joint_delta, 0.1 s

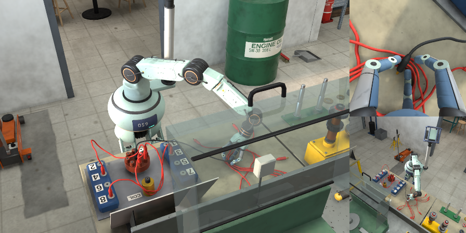R joints -37 65 55 -29 74 -132, 514 289 27, 3 -47 -88, -100 -5 0, 33, tips 0 -25 146, 21 13 146, -21 12 146. Torso joints 282. Base. Camera 1617 -423 1280, -74 29 -60, 38 92 -3

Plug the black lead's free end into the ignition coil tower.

R500501500500500500501i500500500m499500500 B500500500
